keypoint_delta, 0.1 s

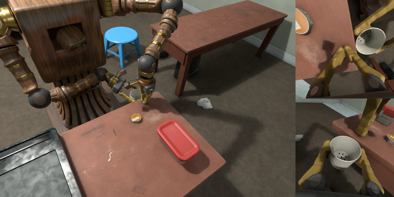R -26 681 670, 87 35 -35, -38 1 -93, 73. L 17 647 610, 1 100 0, -55 0 84, 0. Camera 660, 3 72 69, 100 -5 0

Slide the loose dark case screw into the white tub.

R500500500496500491504500509 L491502515499499500499500501
